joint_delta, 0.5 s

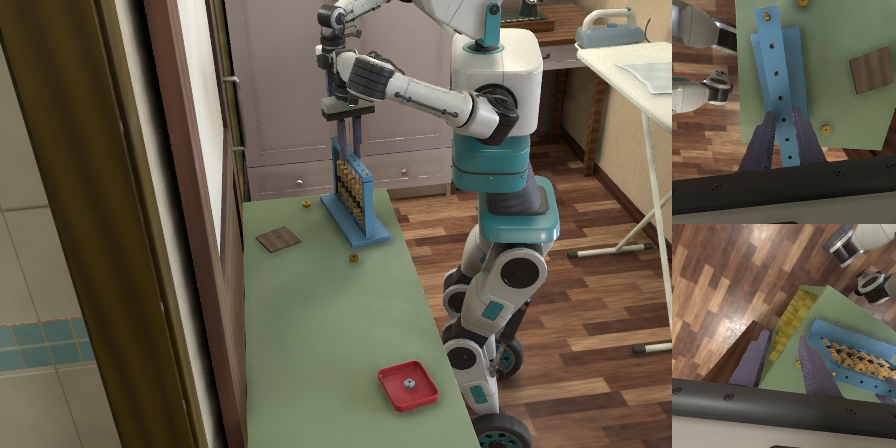R joints 124 33 -115 94 -62 84 15, 471 -165 248, 0 0 -100, -62 78 0, 42. L joints 119 22 -110 104 -65 76 12, 403 58 202, 0 0 -100, 89 45 0, 25. Torso joints 363. Base. Camera 141 1799 1081, 15 -84 -53, -99 -14 -5

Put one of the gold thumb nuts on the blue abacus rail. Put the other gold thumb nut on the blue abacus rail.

R443305523285532510489500 L575544478516558516691517 B500500500
